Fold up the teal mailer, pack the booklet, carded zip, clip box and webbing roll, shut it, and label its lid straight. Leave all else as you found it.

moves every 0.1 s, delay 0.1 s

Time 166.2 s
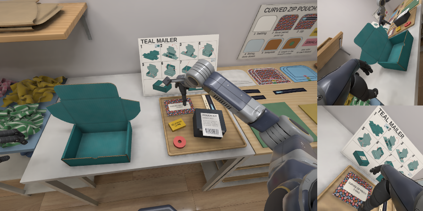C549 R526622374505600503485497599096t515488623i524606624m506607625r490540566l479539560e589594301 L385609301505593537442533425048t515485624i524422626m507422625r490459566l479461559e409626242 E493549

Rt500494498i498507497m498506500
hold
Rm498505499
hold
Ri500502499
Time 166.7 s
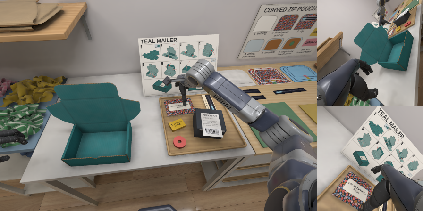C549 R526622374505600503485497599096t515482621i522611622m504613625r490540566l479539560e589594301 L385609301505593537442533425048t515485624i524422626m507422625r490459566l479461559e409626242 E493549

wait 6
R501499498
hold
hold
hold
R500508499496500505500
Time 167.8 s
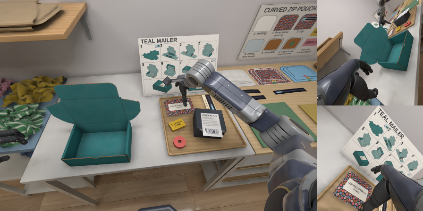C549 R527621374505600503485497599096t515482621i522611622m504613624r490540566l479539560e589594301 L385609301505593537442533425048t515485624i524422626m507422625r490459566l479461559e409626242 E493549

R500517498492500510500
R501520498491500511500
R501521499491499511500
R501521499492499512500
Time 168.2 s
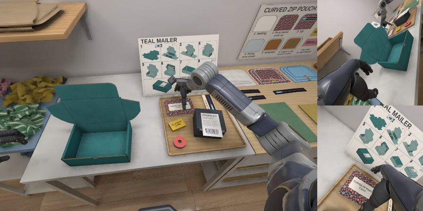C549 R526629373491599492484507599096t515482621i522611622m504613624r490540566l479539560e589598299 L385609301505593537442533425048t515485624i524422626m507422625r490459566l479461559e409626242 E493549

R500519499492500511500
R500513499495500507500
R500507498
R501505499e502499499
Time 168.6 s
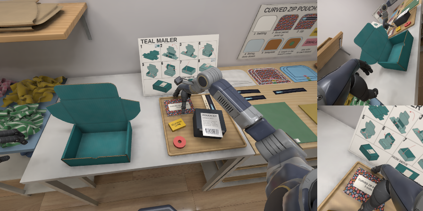C549 R525636373478596482482514597096t515482621i522611622m504613624r490540566l479539560e588603295 L385609301505593537442533425048t515485624i524422626m507422625r490459566l479461559e409626242 E493549

R501506499
R501506499
R500506499
R500504499
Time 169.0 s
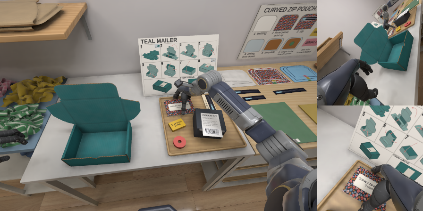C549 R525639373478596483482513597096t515482621i522611622m504613624r490540566l479539560e588603295 L385609301505593537442533425048t515485624i524422626m507422625r490459566l479461559e409626242 E493549

hold
R501500497
R501500496m500499501
R501500495
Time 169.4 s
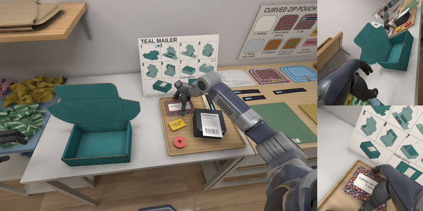C549 R526640372478596483482513598096t515482621i522611622m504614624r490540566l479539560e588604294 L385609301505593537442533425048t515485624i524422626m507422625r490459566l479461559e409626242 E493549

R501500495m500497502
R501501496m500496502
R501501496m500495501
R501500495m500495500
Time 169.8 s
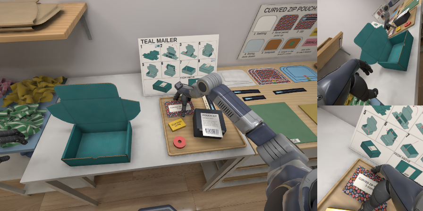C549 R526640371478596483482513598096t515482621i522611622m504612626r490540566l479539560e589605293 L385609301505593537442533425048t515485624i524422626m507422625r490459566l479461559e409626242 E493549

R501500496m500498499
Rm500502498
R501498499m500505499
R500491500
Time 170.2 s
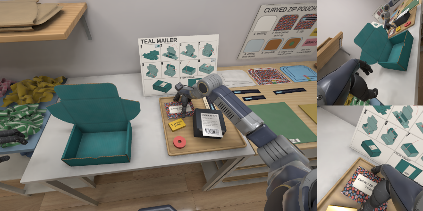C549 R526640370478596483482513597096t515482621i522611622m504611624r490540566l479539560e589606292 L385609301505593537442533425048t515485624i524422626m507422625r490459566l479461559e409626242 E493549

R500484500501500499500m500501500
R500486500504500495500
R500491500507501491500
R500494500508501489500
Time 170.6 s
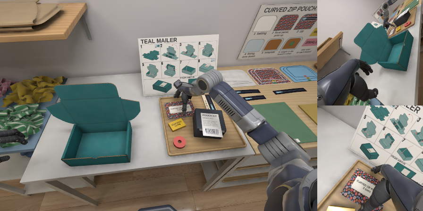C549 R526635370483598487483510598096t515482621i522611622m504613624r490540566l479539560e589604294 L385609301505593537442533425048t515485624i524422626m507422625r490459566l479461559e409626242 E493549

R501494500509501488500
R501494500509501488500
R501495499508500489500e500493506
R500497499505500494500
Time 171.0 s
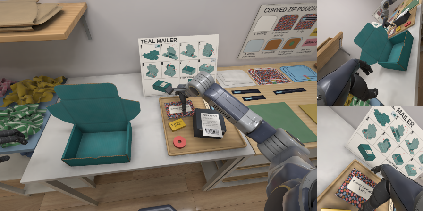C549 R527633371501600500486500599096t515482621i522611622m504613624r490540566l479539560e589602296 L385609301505593537442533425048t515485624i524422626m507422625r490459566l479461559e409626242 E493549

R500499499502500498500
hold
hold
R501513498
